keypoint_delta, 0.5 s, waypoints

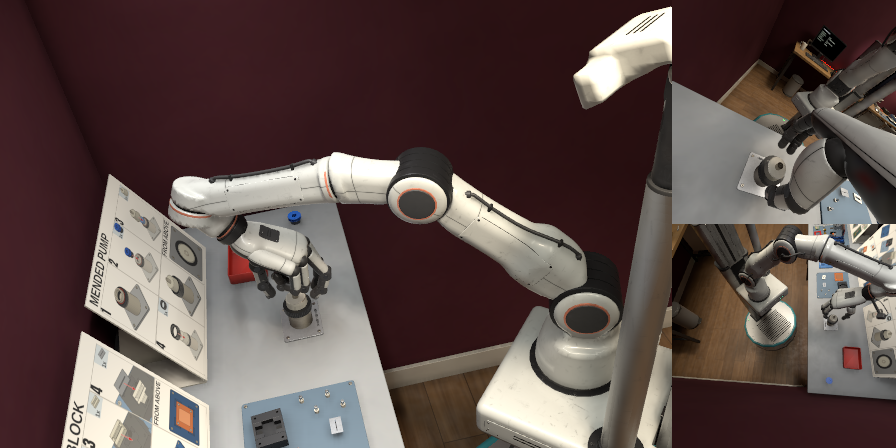R -223 970 1015, -1 100 1, 100 1 -2, 70, tips 21 21 177, 34 113 178, 9 112 178, -14 57 94, -30 55 85. Base. Camera 1069, -9 62 78, 99 14 0

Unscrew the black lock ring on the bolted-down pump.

R501539500511500527492499471t500499500i500500500m500500500r500500500l500501500
